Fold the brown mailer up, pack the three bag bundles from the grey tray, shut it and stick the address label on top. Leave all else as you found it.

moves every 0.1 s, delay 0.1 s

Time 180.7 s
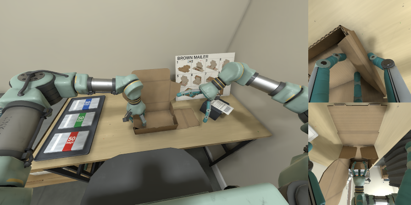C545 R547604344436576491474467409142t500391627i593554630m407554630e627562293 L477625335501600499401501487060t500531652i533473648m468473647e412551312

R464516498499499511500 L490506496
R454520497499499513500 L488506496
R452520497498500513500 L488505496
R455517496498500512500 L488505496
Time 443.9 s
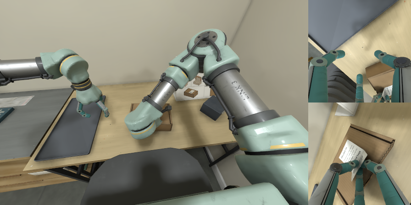C545 R500612330518576563499564423001t500489646i506503646m493503646e538530327 L432600331500600500498500600081t500549647i542476647m458476646e380531285

Rt500497500
Rt500497500
Rt500497500
Rt500497500
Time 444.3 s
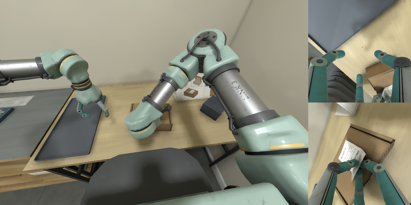C545 R500612330518576563499564423003t500484646i506501645m493502645e538530327 L432600331500600500498500600081t500549647i542476647m458476646e380531285

Rt500497500
Rt500497500
Rt500497500
Rt500497500
Rt500497500
Rt500497500
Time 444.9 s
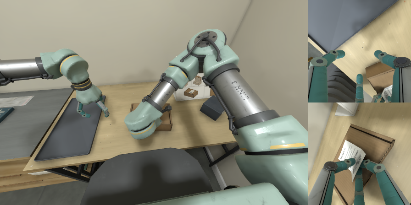C545 R500612330518576563499564423007t500478646i506501645m493502645e538530327 L432600331500600500498500600081t500549647i542476647m458476646e380531285

R501499498t500497500
R501499495t500497500
R501499489t500497500
R501499483t500496500
R501497478t500496500
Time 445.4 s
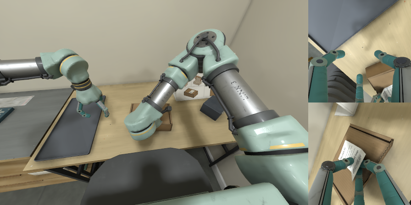C545 R500612328518575563499564423009t500475646i506501645m493501645e536530327 L432600331500600500498500600081t500549647i542476647m458476646e380531285

R501487474t500496500
R500477473t500496500
R501478480t500495500
Rt500495500
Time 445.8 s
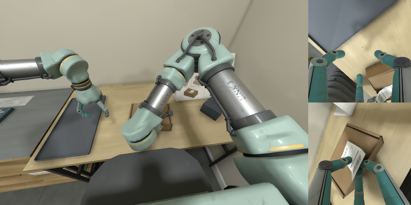C545 R500606318518575563499564423013t500469646i506501645m493501645e531527324 L432600331500600500498500600081t500549647i542476647m458476646e380531285

R502496497500500499500t500495500
Rt500495500
R501499500t500495500
Rt500494500
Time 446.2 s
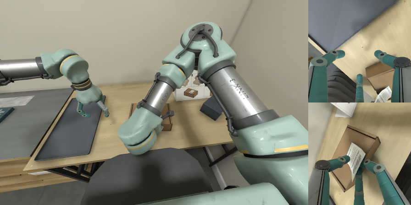C545 R500606318518575563500564423017t500463646i506501645m493501645e531526324 L432600331500600500498500600081t500549647i542476647m458476646e380531285

R501499500t500510500i509507500m492507500
R501499504496499501500t500509500i521514501m480514501
R501499510492499502500
R502500518486499504500m483511501
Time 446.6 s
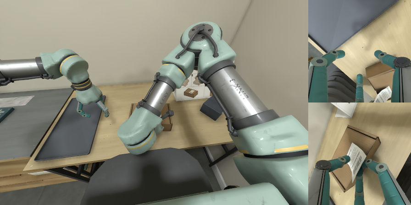C545 R500606319518577562500563422030t500469646i516509646m483509646e535526325 L432600331500600500498500600081t500549647i542476647m458476646e380531285

R502500523483499505500m489507500
R503500527481499505500m493504500
R502500528481498505500
R501500528480498505500
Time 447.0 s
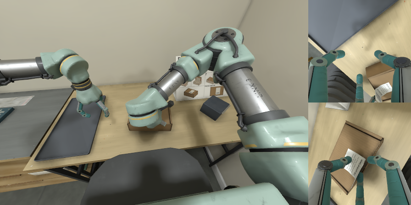C545 R500607328512590542498543410048t500470646i526515646m469518646e554531328 L432600331500600500498500600081t500549647i542476647m458476646e380531285

R501500527480498506500m500499500
R502500527480498506500m501499500
R502501527481498505500m502498500
R502501526481498505500m503498500
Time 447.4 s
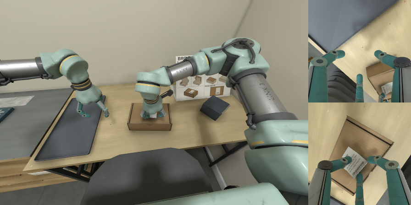C545 R500607336506597522498522402048t500470646i526515646m469518646e566537329 L432600331500600500498500600081t500549647i542476647m458476646e380531285

R502503524483498505500m504498500
R502507519487499504500
R501512512491499503500m503498500
R501517505
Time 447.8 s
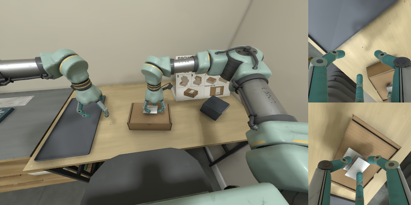C546 R501610344501600501500501400045t500470646i526515646m473515646e569542329 L432600331500600500498500600081t500549647i542476647m458476646e380531284

R500518501m502499501
R501514499
R501507498
R502498496m499500501
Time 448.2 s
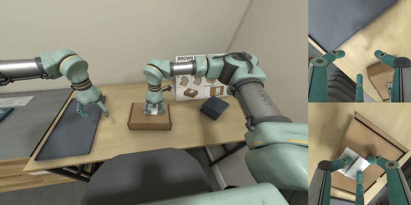C545 R500613345499600500500500400043t500470646i526515646m476515646e569545330 L432600331500600500498500600081t500549647i542476647m458476646e380531285

R502491492t500500501
R501490482m498501502
R501493472
R501500473500500499500m499504501
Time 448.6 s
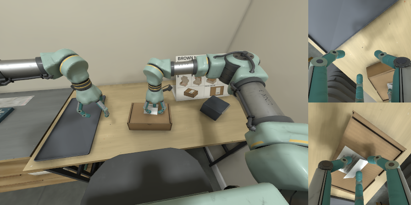C546 R500611341499600500500500400043t500470647i526515646m475511646e570543329 L432600331500600500498500600081t500549647i542476647m458476646e380531284

R502507482m499505501
R501510491
R501511495m500503500
R501508497
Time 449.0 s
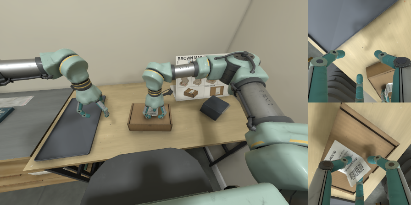C545 R500613335500600500500500400046t500470647i526515646m473517648e570545330 L432600331500600500498500600081t500549647i542476647m458476646e380531285

Rm500499499
Rm500498499
hold
hold
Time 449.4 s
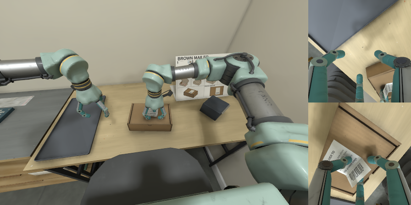C545 R500614335500600502500502400045t500470646i526515646m473516647e570545330 L432600331500600500498500600081t500549647i542476647m458476646e380531285

R501500497t500499501
R502496497
R505494498495498500500t500499501
R509495500493496500500
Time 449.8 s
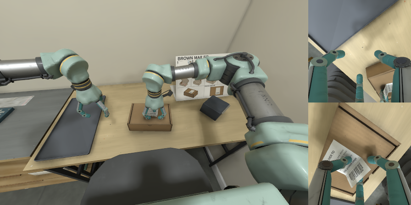C545 R501613335500600501500501400045t500469647i526515646m473516647e570545330 L432600331500600500498500600081t500549647i542476647m458476646e380531285

R511495501492494501500
R511497500491494501500
R511497500492494501500
R510498500492494501500
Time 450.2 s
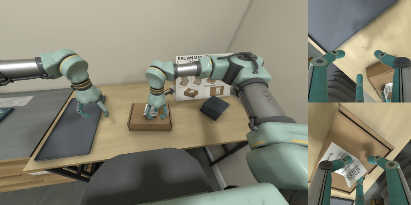C545 R504612335500600491506491401045t500469647i526515646m473516647e573545329 L432600331500600500498500600081t500549647i542476647m458476646e380531285

R507500500
R504503499
R502506499
R501507498
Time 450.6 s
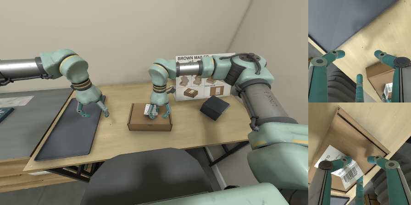C545 R506612335499599486511486402045t500470647i526515646m473516647e575545329 L432600331500600500498500600081t500549647i542476647m458476646e380531285

R501507498
Rt500499500
hold
R502506497498500499500t500498501
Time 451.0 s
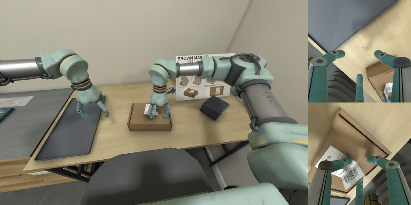C545 R506613336499599487511487401044t500472645i526515646m473516647e575546329 L432600331500600500498500600081t500549647i542476647m458476646e380531285

Rt500497501
Rt500499501i497498499m503498499
Rt500503500i492496498m507495498
R501504496i493496498
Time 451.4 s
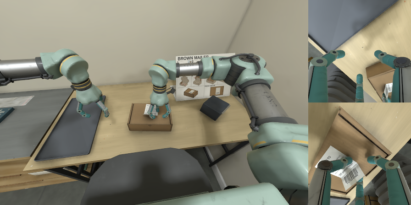C545 R506613336499599487511487401040t500472645i524514646m476514646e575546329 L432600331500600500498500600081t500549647i542476647m458476646e380531285

R501499494498502498500t500496501i502501500m498501500
R499493491498504498500t500481502i518510502m483510502
R498490488499506498500t500473502i527515502m474515502
R497489487500506499500t500473501i523513501m477513501
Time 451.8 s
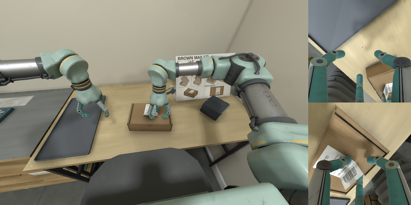C545 R505612333501599485507485401065t500458647i535520647m465520647e574545329 L432600331500600500498500600081t500549647i542476647m458476646e380531285

R496492488500506499500t500485500
R495495490500506500500t500494499
R491497492500506500500
R488499494500507500500t500501500
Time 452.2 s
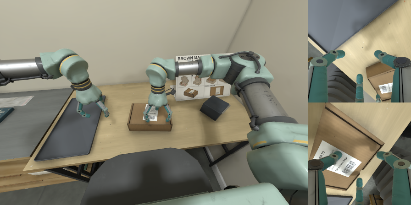C545 R504610330500599486500486401095t500443646i548527647m452527647e573544329 L432600331500600500498500600081t500549647i542476647m458476646e380531285

R485499496500507500500
R484500498500507500500
R485500498500506501500
R486501498500506501500
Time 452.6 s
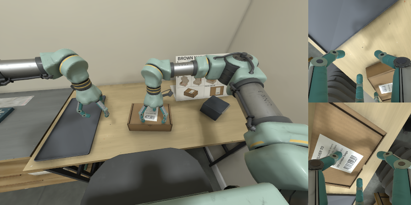C545 R498610329499599485492485401095t500444647i548527647m452528647e568545330 L432600331500600500498500600081t500549647i542476647m458476646e380531285

R490501497
R493501496500503500500
R496500494
R498500492
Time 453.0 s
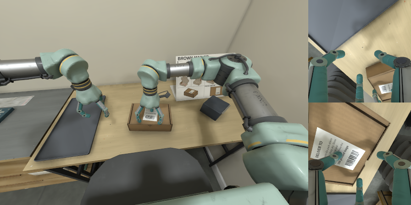C545 R495611328498599485487485402095t500444647i548527647m452528647e566547330 L432600331500600500498500600081t500549647i542476647m458476646e380531285

R499500491
R500500490
R500499489
R499499487
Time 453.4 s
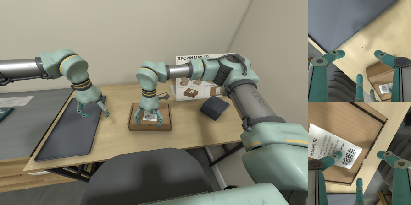C545 R494611325498599485487485402095t500444647i548527647m452528647e565547331 L432600331500600500498500600081t500549647i542476647m458476646e380531285

R499499486
R499499486
R500500488
R500501490
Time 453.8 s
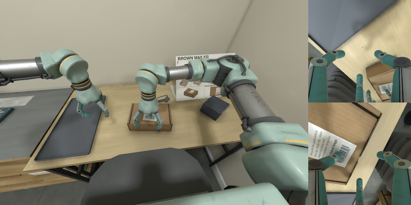C545 R494611321498599486487485402095t500444647i548527647m452528647e565548331 L432600331500600500498500600081t500549647i542476647m458476646e380531285

R500503493
R500503496
R501504498
R501504499
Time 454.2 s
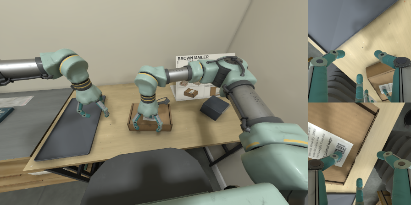C545 R493612319498599486487486402095t500444646i548527647m452528647e564548331 L432600331500600500498500600081t500549647i542476647m458476646e380531285

hold
hold
hold
R502503499
R503502499t500499501
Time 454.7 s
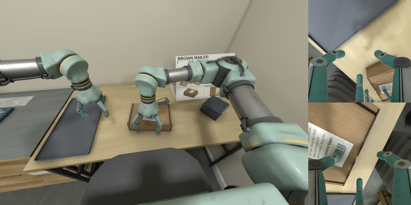C545 R493612320498599487487487402095t500445646i548527647m452528647e564548331 L432600331500600500498500600081t500549647i542476647m458476646e380531285

R504502499
R506501499t500498501
R507502498
R508502498
Rt500498500
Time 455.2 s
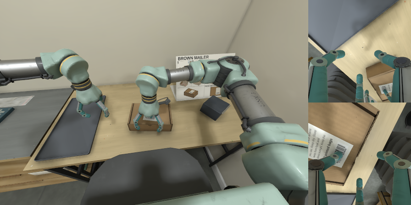C545 R495612320498599487488487402095t500445647i548527647m452528647e566548331 L432600331500600500498500600081t500549647i542476647m458476646e380531285

Rt500498500
hold
Rt500498500
hold
R503501500
R503496501
R503491504
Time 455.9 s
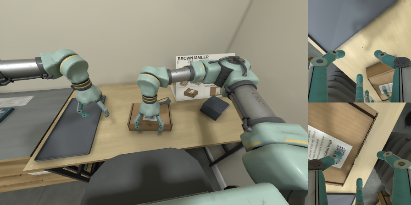C545 R495612319498599486488486402096t500444647i548527647m452528647e566548331 L432600331500600500498500600081t500549647i542476647m458476646e380531285

R502488514
R502489524t500501500
R502493534
R502497538
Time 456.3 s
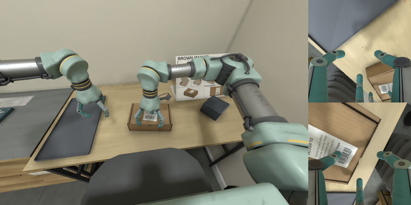C545 R495609327498599485487485402096t500443647i548527647m452528647e566545330 L432600331500600500498500600081t500549647i542476647m458476646e380531285

R502502534
R501506526
R501508514
R501508506
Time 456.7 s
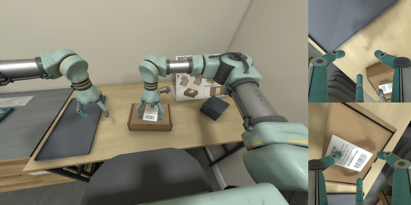C546 R496610337498599485487485402096t500443647i548527647m452528647e565546330 L432600331500600500498500600081t500549647i542476647m458476646e380531284

R501507501
R501506499
hold
hold
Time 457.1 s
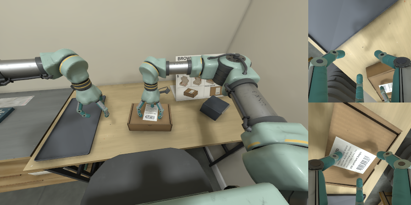C545 R496612338498599487487487402095t500445646i548527647m452528647e565546331 L432600331500600500498500600081t500549647i542476647m458476646e380531285

hold
R501497498t500489500i508505500m493505500
R502489498t500477500i515509500m485509500
R506478498t500466497i521512500m479512500
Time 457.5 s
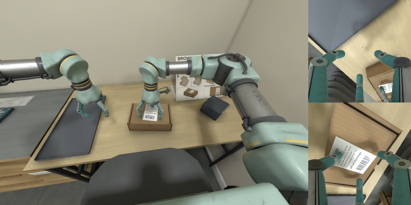C545 R496611338499599487487486402111t500435647i555531647m445532647e565546331 L432600331500600500498500600081t500549647i542476647m458476646e380531285

R513468498500499500500t500477497i518510499m482510499
R526467497502498500500t500492498i511506498m490506498
R537470497503498500500t500501501
R547474496503497500500t500503501m499501499
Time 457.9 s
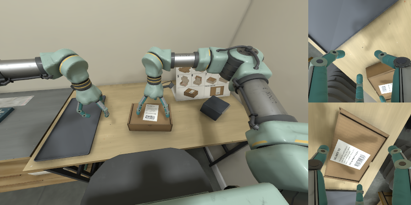C545 R503601337499599488489488401142t500415645i572541646m428541646e573539328 L432600330500600500498500600081t500549647i542476647m458476646e380531285

R553476497504497500500
R555477497504496499500
R556477497505496499500
R555477496505496499500
